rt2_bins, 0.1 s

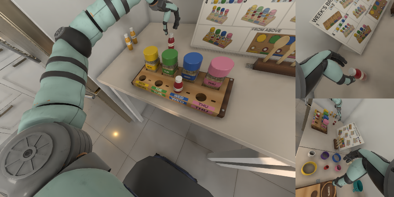R 505 -504 1091, 0 0 -100, 68 74 0, 64, tips 12 1 105, 18 78 105, 4 78 105. L 718 257 910, 0 0 -100, -93 38 0, 42, tips 13 -12 105, 17 -67 105, 3 -67 105. Base. Head 33 40. Camera 253 45 1149, 35 42 -84, 51 -84 -20

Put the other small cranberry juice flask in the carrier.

0 128 128 128 128 128 128 52 128 128 128 128 128 128 128 128 128 128 128 119 128 128 128 109 128 128 128 128 128 128 128 128 128 128 128 128 128 128
